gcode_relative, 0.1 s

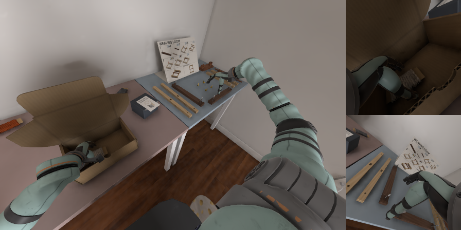R 495 -583 181, 10 8 -99, 99 -9 9, 81, tips 13 -10 103, 18 89 104, 3 90 105. L 501 67 23, 9 -24 -97, -100 -5 -8, 70, tips 13 2 104, 18 -81 106, 4 -81 106. Base. Camera 173 -46 531, 52 -44 -73, -55 -83 11

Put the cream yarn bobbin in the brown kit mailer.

T2 G91 G1 X-0.3 Y0.1 Z-0.9 A0.0 B0.0 C0.0 S69.9
